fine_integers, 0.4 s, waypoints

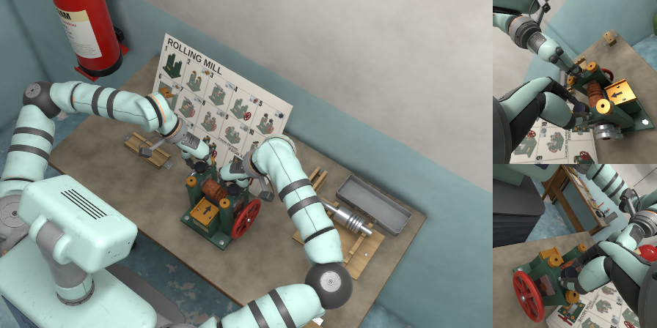R 466 -58 206, 0 0 -100, -38 93 0, 11, tips 15 22 104, 13 55 105, 5 38 53. L 467 47 209, 0 0 -100, -38 93 0, 11, tips 17 -24 104, 12 -56 105, 5 -38 53. Base. Camera 16 -444 1335, 40 31 -86, 60 -80 -1
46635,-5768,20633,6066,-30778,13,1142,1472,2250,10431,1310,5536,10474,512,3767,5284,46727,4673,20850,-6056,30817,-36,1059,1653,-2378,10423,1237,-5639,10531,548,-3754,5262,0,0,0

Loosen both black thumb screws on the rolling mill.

46688,-5625,20639,6037,-30788,34,1474,1448,1968,10460,1294,5862,10504,512,3665,5385,46665,4759,20794,-6016,30818,-22,1488,1488,-2116,10441,1377,-5914,10577,551,-3706,5314,4,-18,0
